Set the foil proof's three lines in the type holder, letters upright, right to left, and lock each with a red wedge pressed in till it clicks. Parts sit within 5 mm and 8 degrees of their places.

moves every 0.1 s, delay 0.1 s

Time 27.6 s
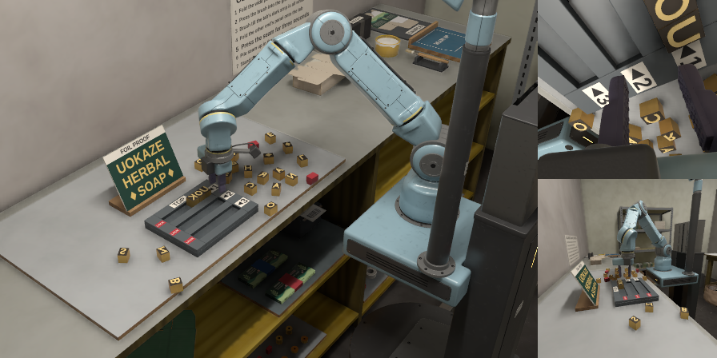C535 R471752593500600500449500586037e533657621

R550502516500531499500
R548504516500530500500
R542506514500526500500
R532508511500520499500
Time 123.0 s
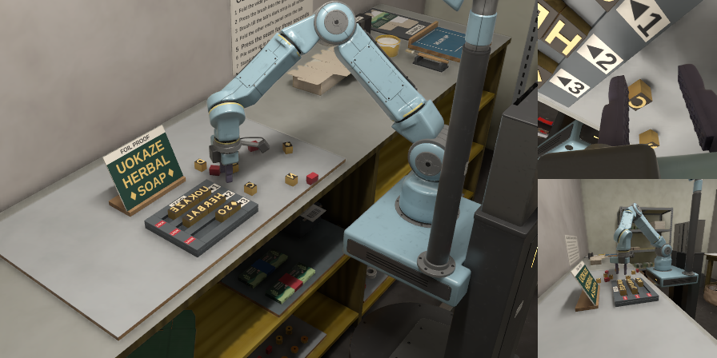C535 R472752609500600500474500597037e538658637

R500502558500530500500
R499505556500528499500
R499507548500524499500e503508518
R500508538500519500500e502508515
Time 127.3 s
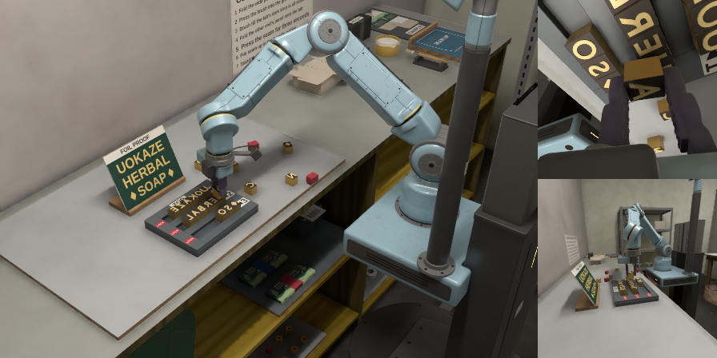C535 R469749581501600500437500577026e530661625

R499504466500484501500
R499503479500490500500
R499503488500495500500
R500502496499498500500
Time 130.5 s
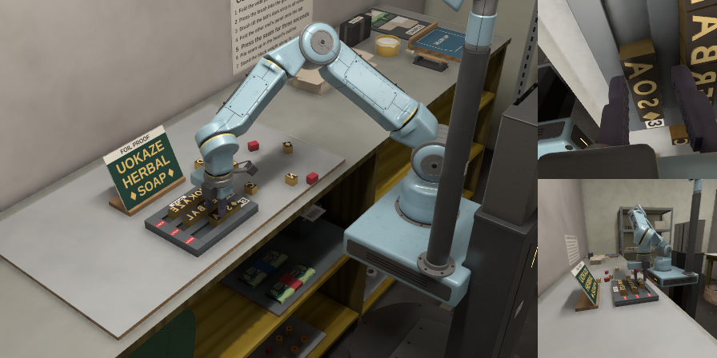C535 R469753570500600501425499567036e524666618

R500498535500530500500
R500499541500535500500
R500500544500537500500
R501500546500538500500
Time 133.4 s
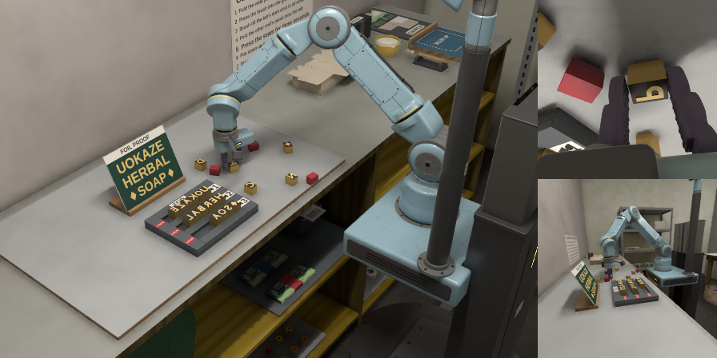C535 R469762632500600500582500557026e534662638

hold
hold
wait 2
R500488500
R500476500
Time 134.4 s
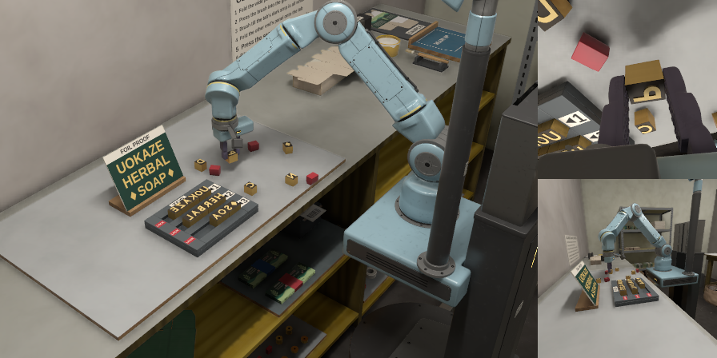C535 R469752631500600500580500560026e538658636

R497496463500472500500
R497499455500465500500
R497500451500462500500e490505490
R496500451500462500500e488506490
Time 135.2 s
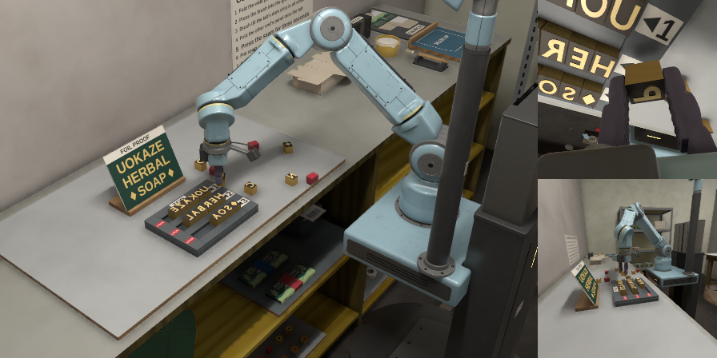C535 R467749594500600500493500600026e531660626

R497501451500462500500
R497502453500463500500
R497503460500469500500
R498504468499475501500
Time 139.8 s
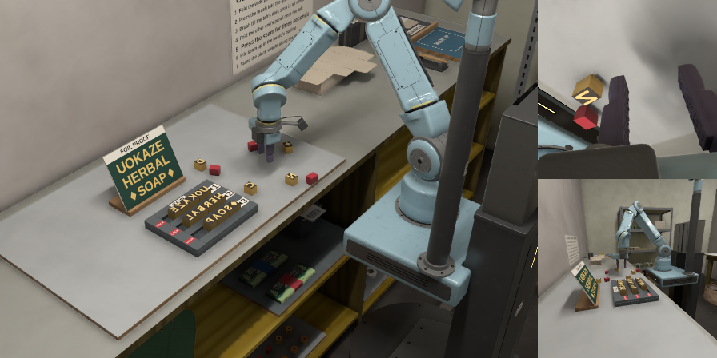C535 R499752629500600500452500588037e559649647

R524504547500508500500
R521507541500507499500
R516509531500506500500
R510508519
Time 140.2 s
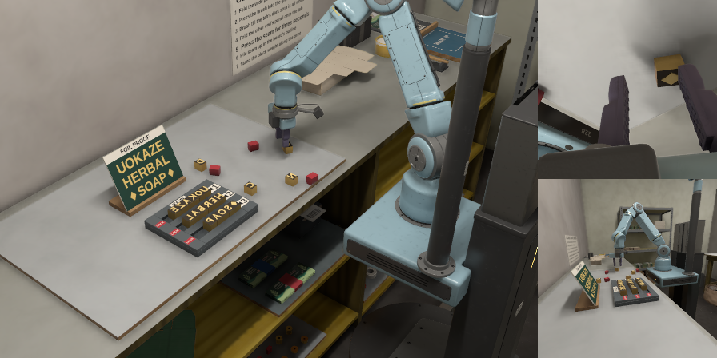C535 R510754649500600500463501593037e570648653

R506505510501502500500
R501503504
R500501501
hold
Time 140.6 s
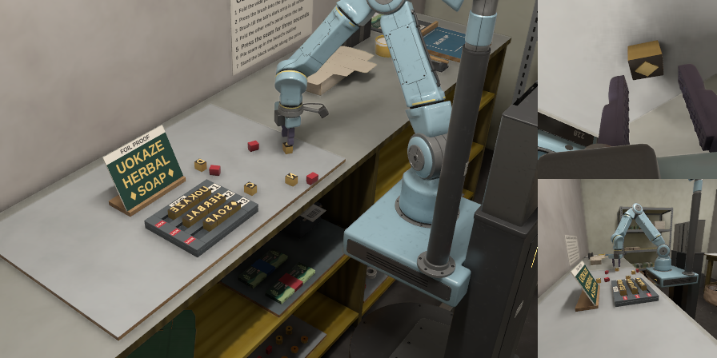C535 R512756654500600500467500594037e571648655

hold
R500505500
R500511499499500499500
R500514499
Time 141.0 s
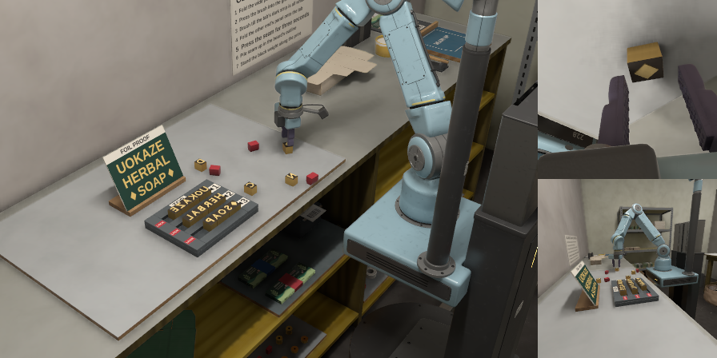C535 R512758654500600500466500594037e571649656

R500513500500500500500
R500508500
hold
hold
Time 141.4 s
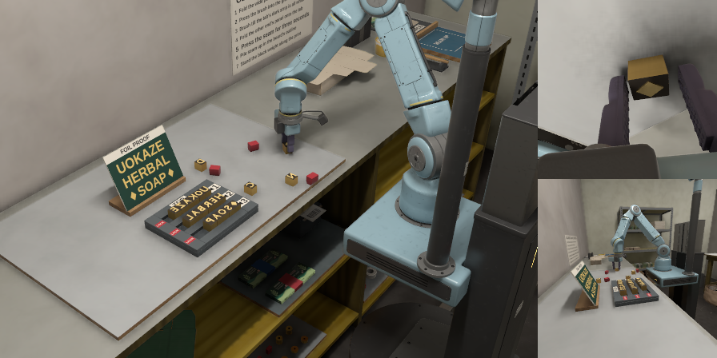C535 R512762654501600500467501594037e568651658

R500499500500500500462
hold
R500500500
hold
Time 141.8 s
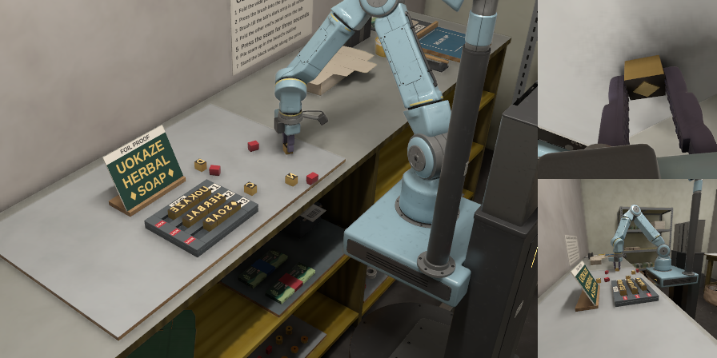C535 R512762654501600500467501594027e568651658

hold
hold
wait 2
R500488500
R499477499
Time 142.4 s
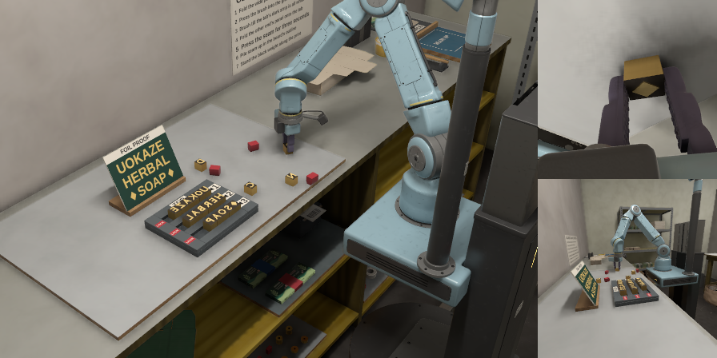C535 R512760654501600499467501594026e569650657

R499472497
R496474493500499500500
R491481484500497500500
R485489473500495500500e492498492
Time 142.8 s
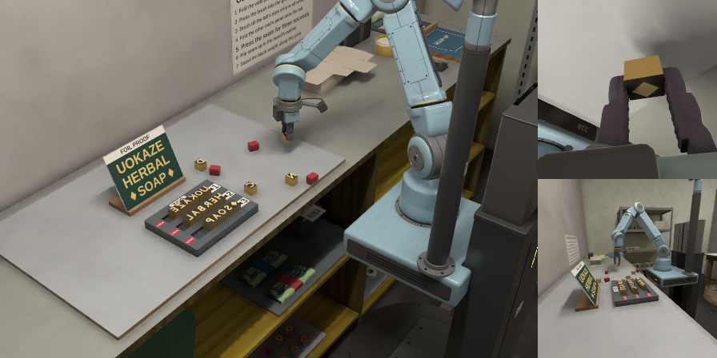C535 R511751652500600500466500594026e572646653

R478496461500493500500
R474499452500492500500
R472500448500491500500
R472499448500491500500
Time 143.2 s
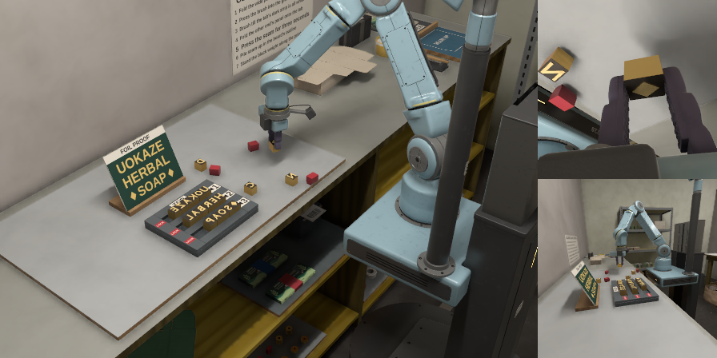C535 R502749634501600500456500590026e565646648

R472500448500491500500
R472500448500491500500e468512485
R473500448500491500500e468513485
R472500449500491500500
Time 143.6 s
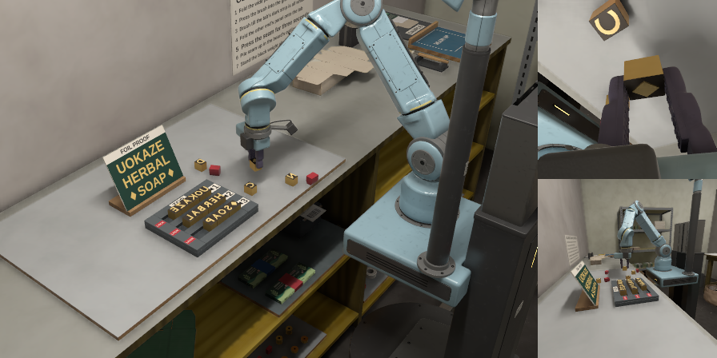C535 R490749611501600500444500583026e551650641

R472499449500491500500
R472500448500491501500
R473500448500491501500
R472500448500491500500
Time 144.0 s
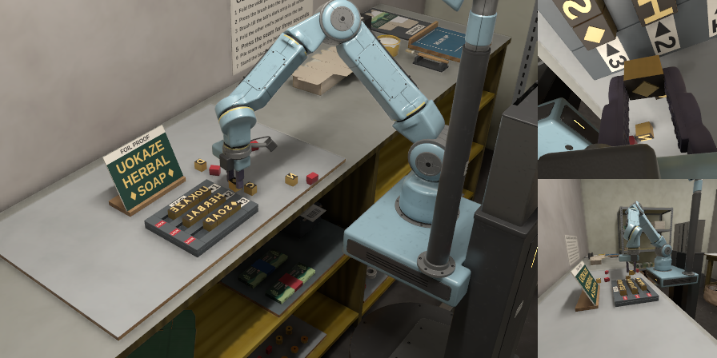C535 R478749589501600501433500574026e537656631

R473501449500492500500
R474502451499492500500e472523470
R478503458500493500500e476523474
R482504467500494500500
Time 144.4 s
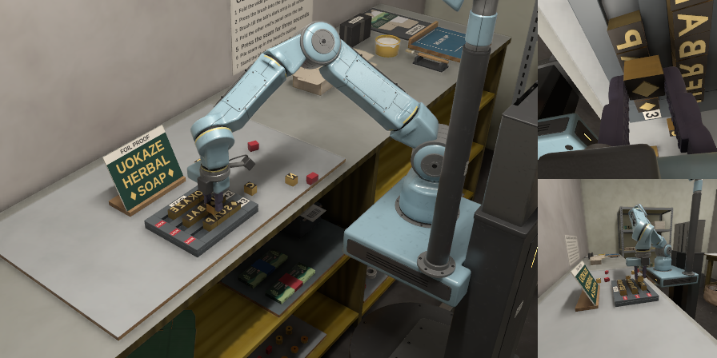C535 R466750567501600500424501565026e524665617

R489503479
R494502490500498501500
hold
R500500499
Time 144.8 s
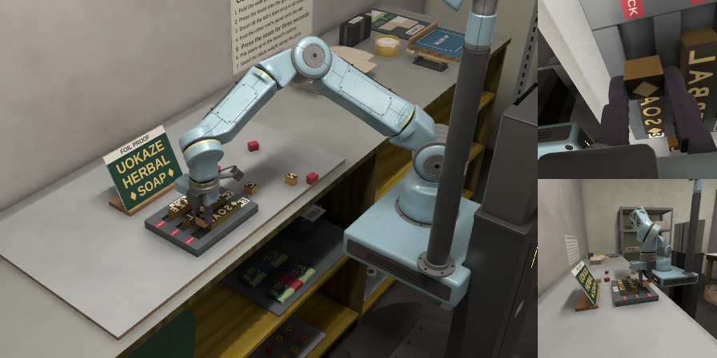C535 R462751559501600501421500561026e519671610

hold
hold
R500506501
R500512501499501500500
R500512501
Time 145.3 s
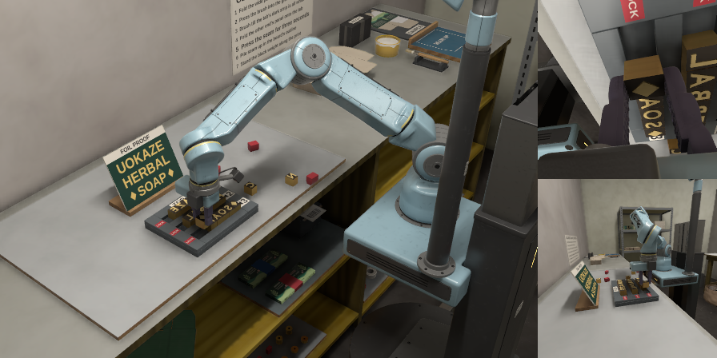C535 R462753559501600501421500561026e519672610

R501508500
R501507500
R501507500
R500506501
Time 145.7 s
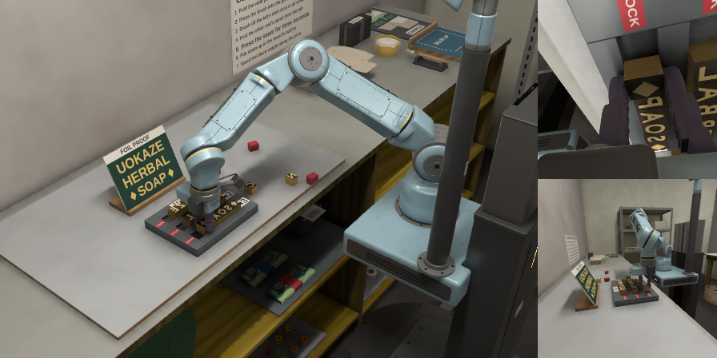C535 R462757559501600500421501562026e517673610

R500504501
hold
hold
R501500500500500500510
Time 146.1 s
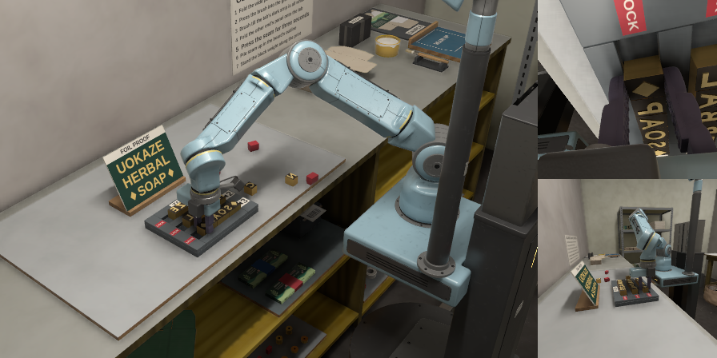C535 R462758560501600500421501562026e517674611

R501500500500500500506
hold
hold
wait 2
R500495499
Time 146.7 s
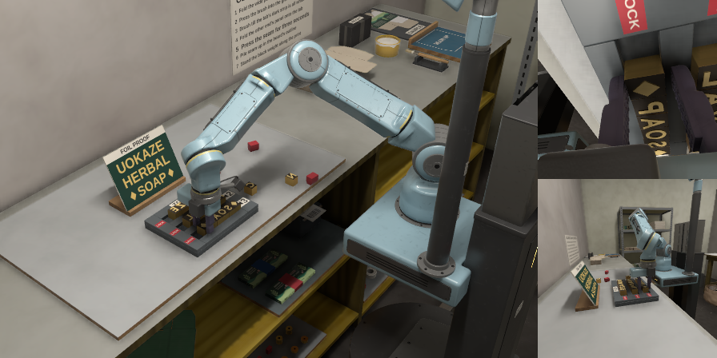C535 R463758560501600500421501562032e517674611

R500489500
R501486503500499500500
R501488509500498500500
R501492521500496500500
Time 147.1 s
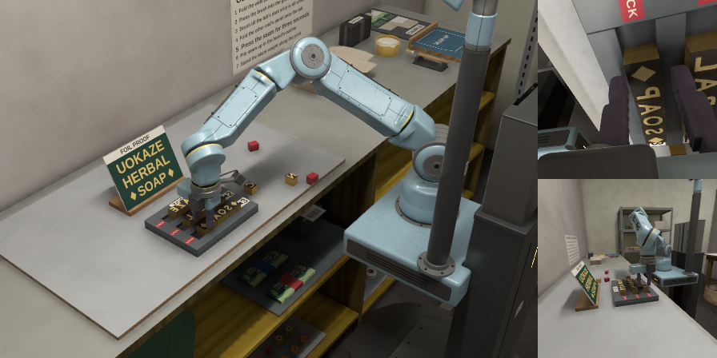C535 R463754561500600500421501561032e518672611

R501496533500493500500
R501498546500491500500
R502500553500490500500
R502500558500489500500e513497539
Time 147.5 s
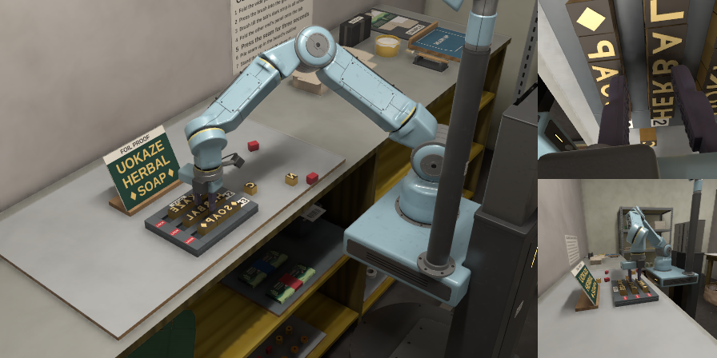C535 R463752576500600500415500552032e522669620

R503499557500489500500
R503500558500489500500
R503500557500489500500
R502503557500488500500
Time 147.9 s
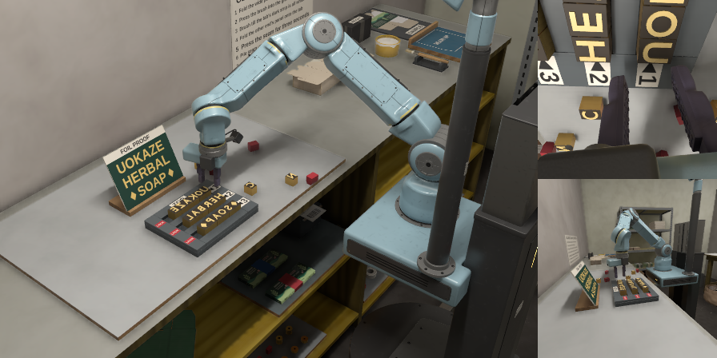C535 R464752601500600500407500537032e528667636

R502505555500489500500
R502507547500491500500e510507526
R502508538500493500500e507508522
R501508523500495500500e504506513
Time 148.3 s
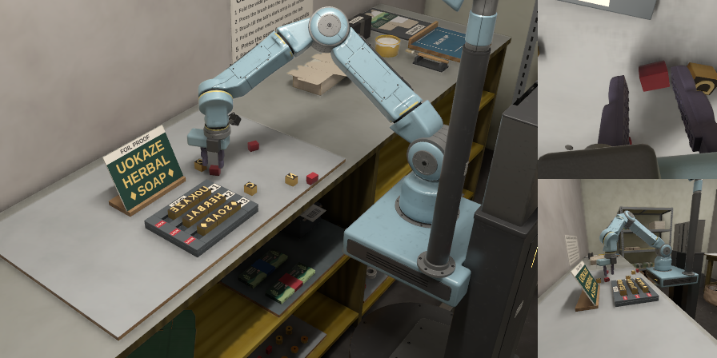C535 R465755625501600499402501521032e535670651

R500506511e501504506
R500503504501499500500e500502502
hold
hold
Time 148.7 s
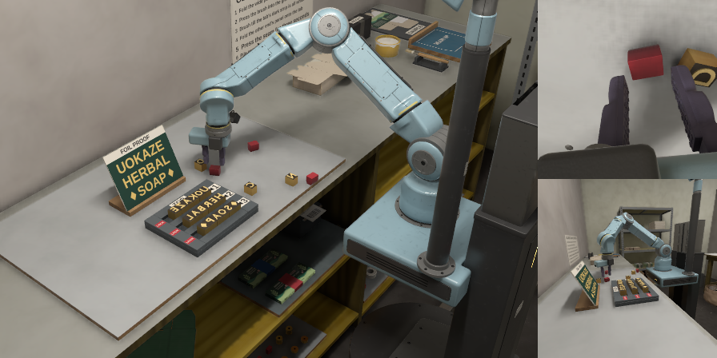C535 R465757628501600500402501519032e535671652

hold
R500505500
R500511500
R500514500500499500500
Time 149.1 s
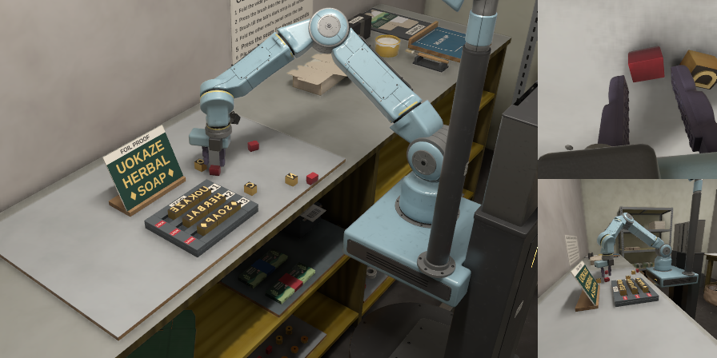C535 R465759628500600500402500519032e534672652

R500512500
R500507500
hold
R500500500
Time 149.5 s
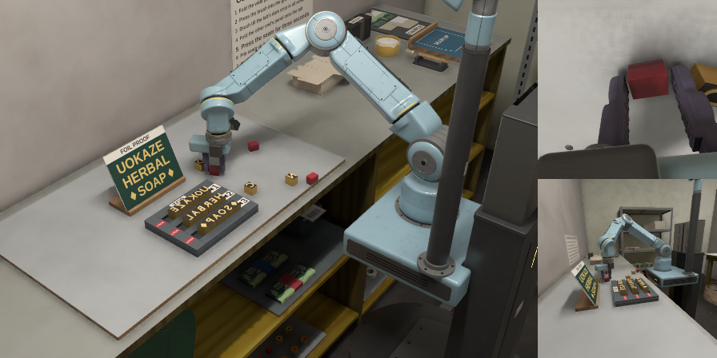C535 R465762628500600500402500518032e533673653

R500500500500500500468
hold
hold
hold
hold
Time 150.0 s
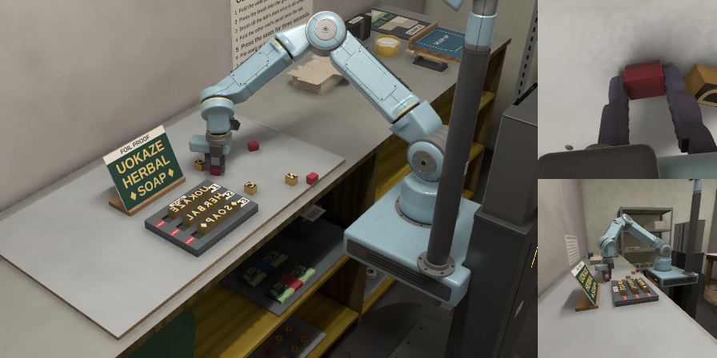C535 R465762628500600500402500518026e533673653

hold
R500488500
R500476500
R499471498500501500500
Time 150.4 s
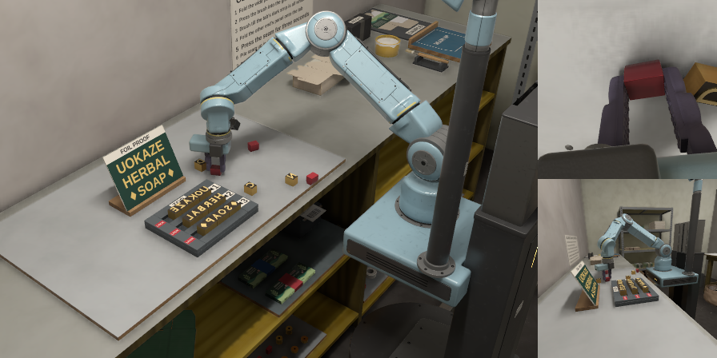C535 R465761628501600500402501518026e534673653

R497475494500502500500
R492482484500504500500
R488490473500506500500
R483496462500509500500e482506479
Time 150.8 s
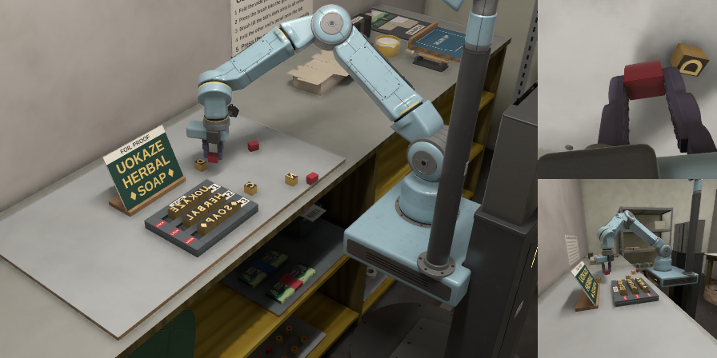C535 R464750625500600500402500521026e535668649

R480499456500510500500
R478500452500511500500
R478500450500512500500
R478500451500512501500
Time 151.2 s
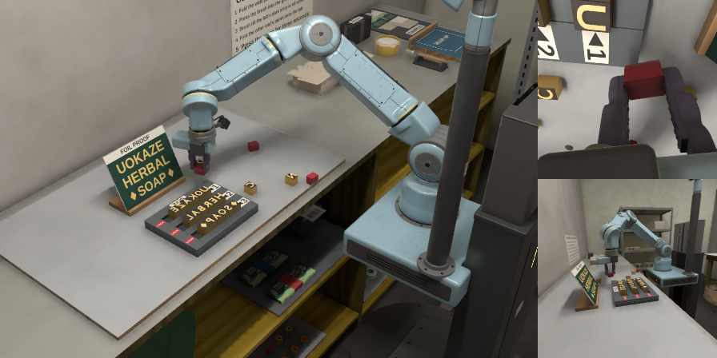C535 R455749607501600500406501535026e526671637

R478500451500511501500
R478501451500511500500
R479502453500511500500e479521464
R482504460500510500500
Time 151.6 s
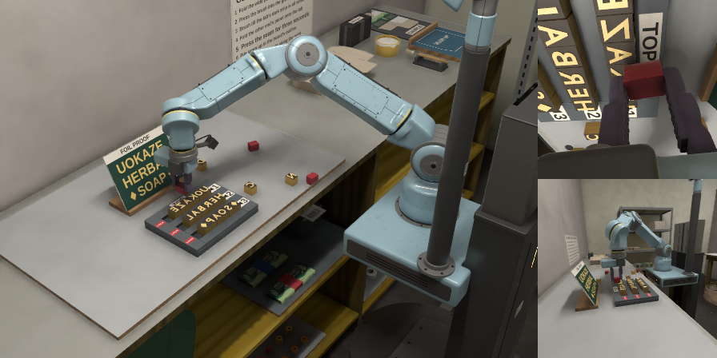C535 R446749585500600500414500551026e517677620

R487504469500508500500
R492504480500504501500
R495503490500502501500
hold
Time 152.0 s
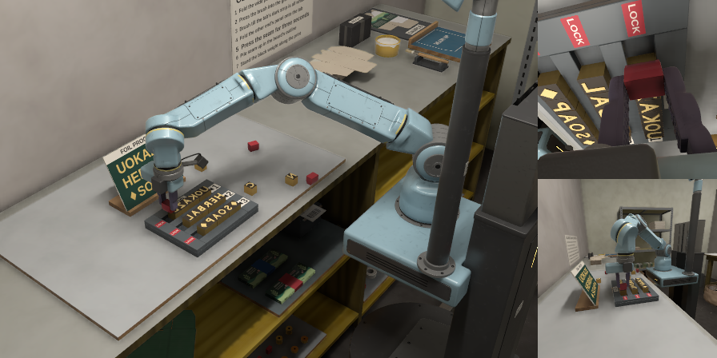C535 R440751571500600500421500561026e511685608

R500500499
hold
hold
R500505500499500499500
R500511500
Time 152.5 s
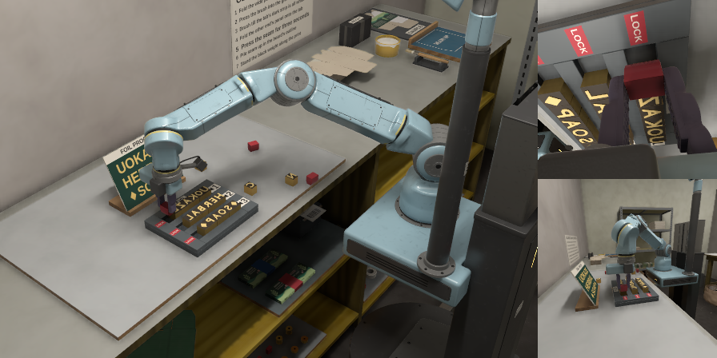C535 R440751570500600500421500561026e511685608

R500512501499500500500
R500509501
R500507500
R500507499
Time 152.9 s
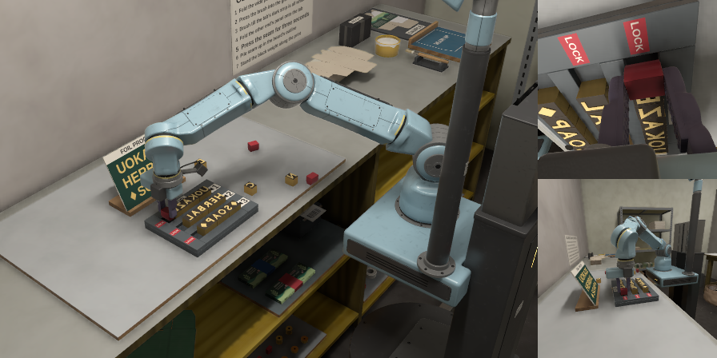C535 R440756570500600499421501561026e509687609

R500505500
R500503501
hold
R500500500
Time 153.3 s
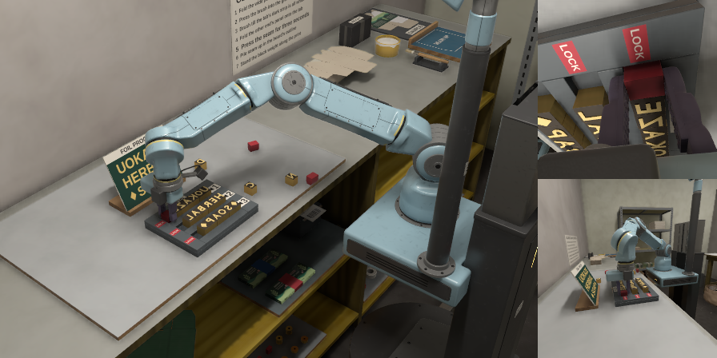C535 R440758570500600499421501561026e509688609

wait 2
R500503500
R500505500
R500507500
R500508500
R500509500
hold
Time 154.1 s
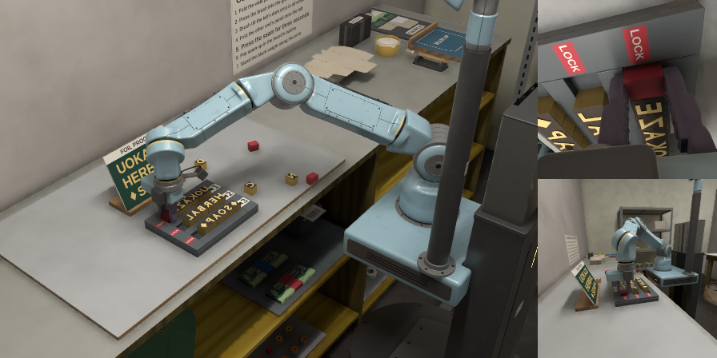C535 R439758570499600499421500561026e509688609

hold
R500511500
R500513500
hold
hold
R500515500
R500517500
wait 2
R500509500
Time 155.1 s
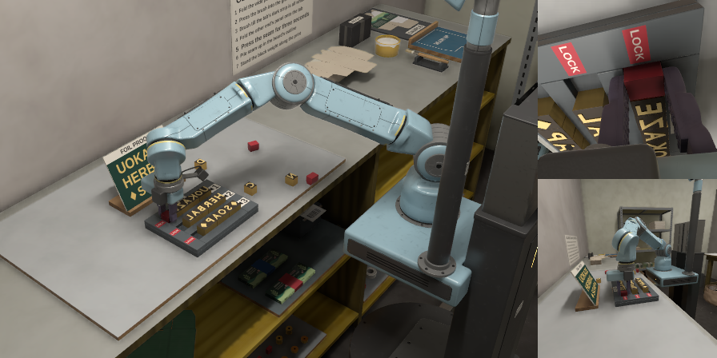C535 R439758570498600499421499562026e509688609

R500502500499500499510
R500500500499500500506
hold
R500499500500500500500
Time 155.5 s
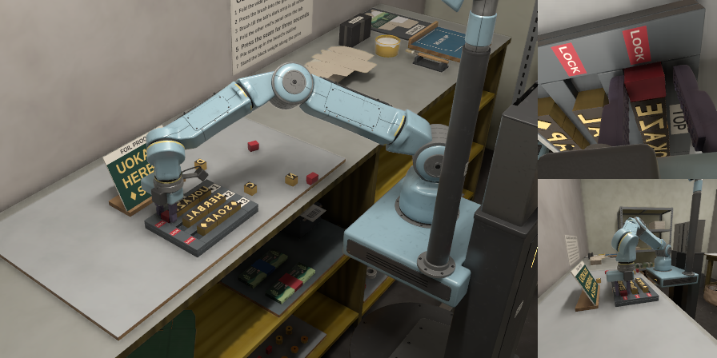C535 R440758570499600499421500561032e509688609

R500499500
R501492500501500499500
R502486499
R502490498500500499500
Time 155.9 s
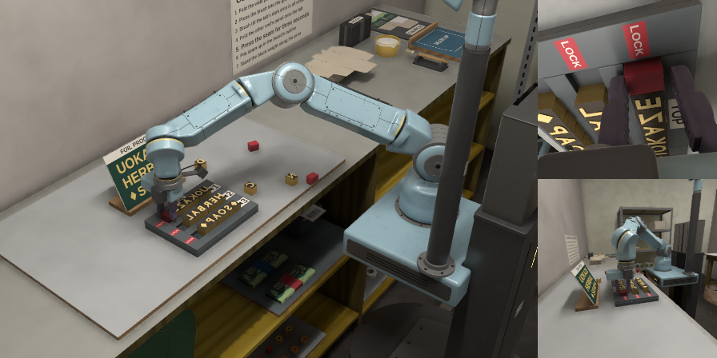C535 R440756570500600499421500561032e510687609

hold
hold
hold
R494499505500500500468
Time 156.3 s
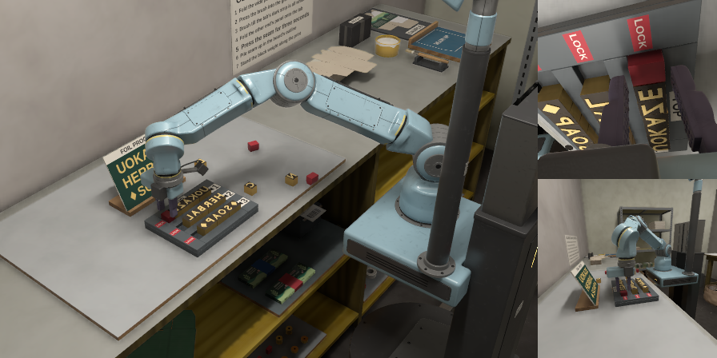C535 R440754570501600499421501562032e510686608

R489499509
R492501507
R497503502
R500503500
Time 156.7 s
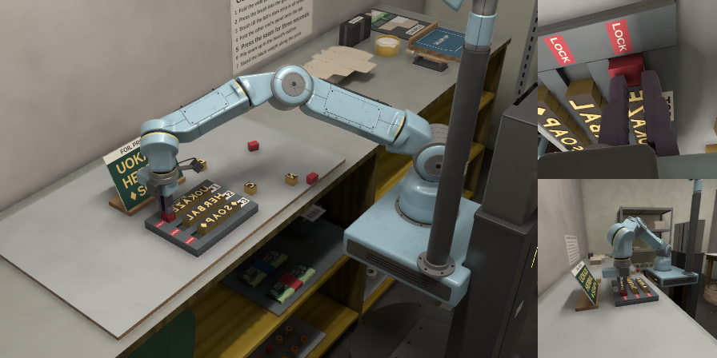C535 R437754572501600499421501562004e509688608

R500505500
R500506500
R500506500
R500509500
R500512500
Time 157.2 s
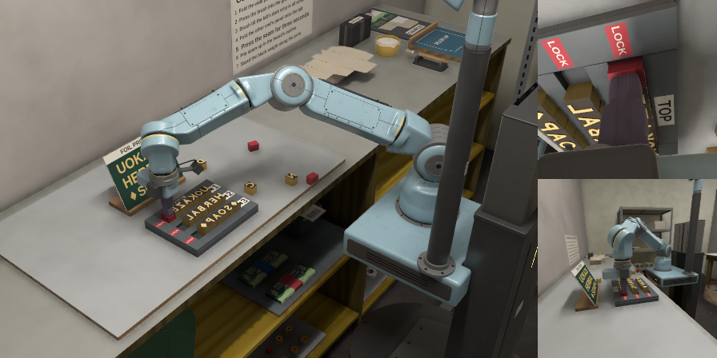C535 R437756572500600499421501562000e509688608

R500515500
R500518500
hold
R500519500
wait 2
R500508500
R501499499501499498527
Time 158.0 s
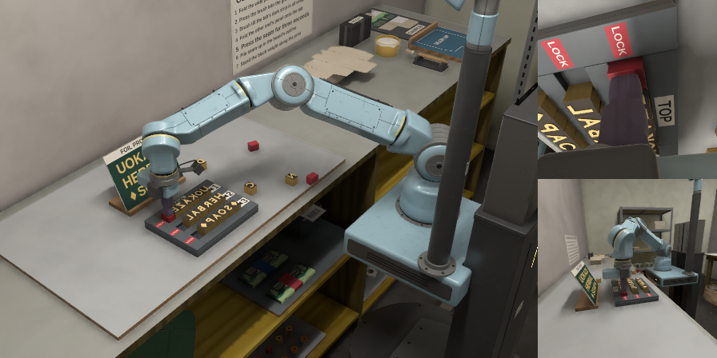C535 R437756572499600499421500562000e509688608

R506497495e502497502
R510496492500500500500
R507497495
R503500498
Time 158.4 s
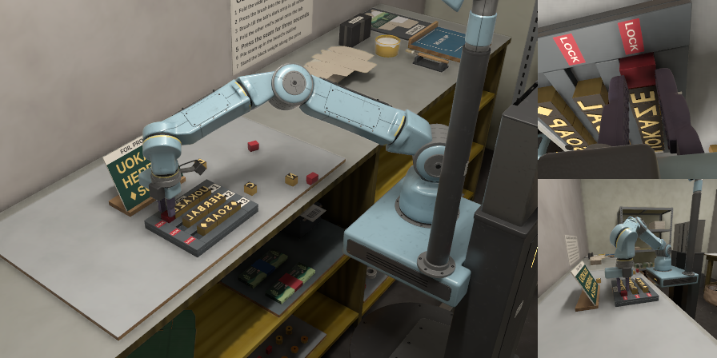C535 R439755571501600500421501561028e510687608

R500509499
R500514500
R499512500
R498504502
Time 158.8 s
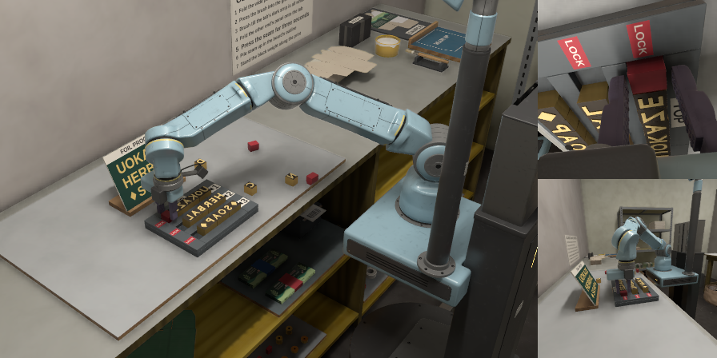C535 R440758570501600500421501561033e509688609

R499500501
hold
R500500500500500500467
hold
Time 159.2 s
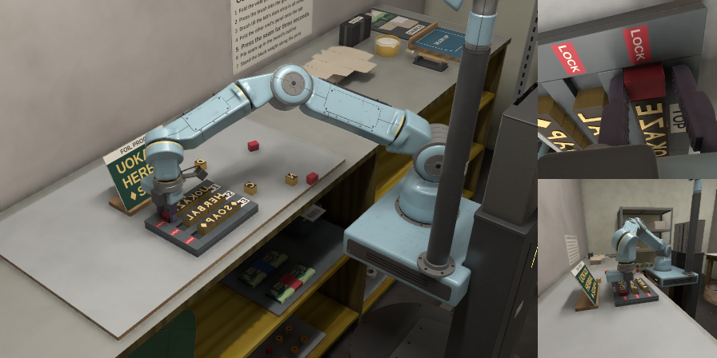C535 R440758570501600500421501561033e509688609

hold
hold
hold
hold
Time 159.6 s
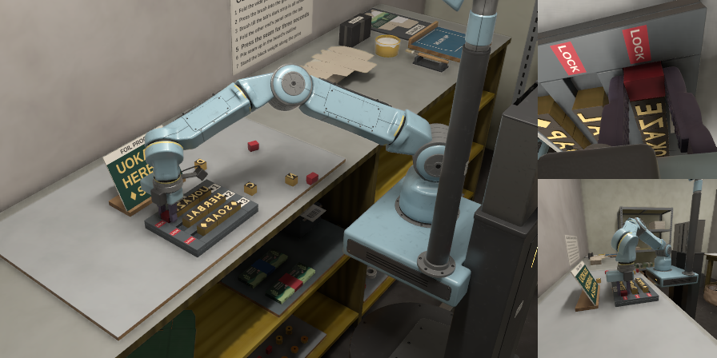C535 R440758570501600500421501561026e509688609

R500499500
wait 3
R500506500499500501500
R500513500
R500518501
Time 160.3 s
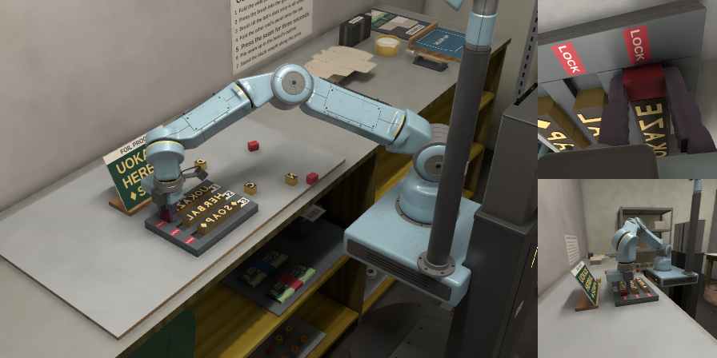C535 R440759570499600499421500561026e509688609

R500522500
R500523501
R500523500
hold
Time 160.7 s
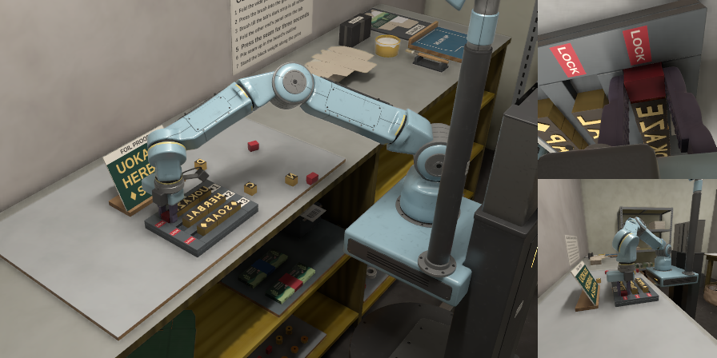C535 R440759570498600499421499561026e509688609

R500522500499500497500
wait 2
R500512500
R500503500
R500500500
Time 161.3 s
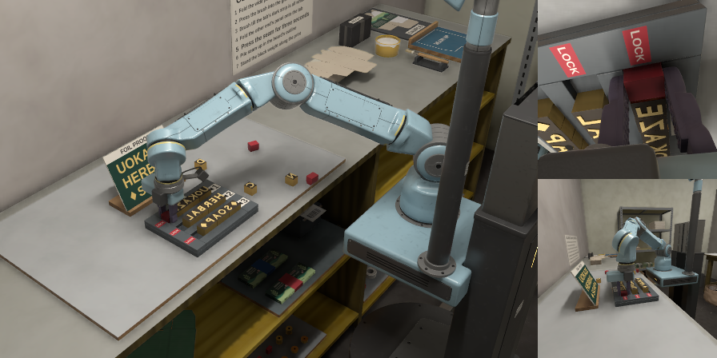C535 R440759570499600499421500561026e509688609

R500499500
hold
hold
R500499500499500499510
R500499500499500499506
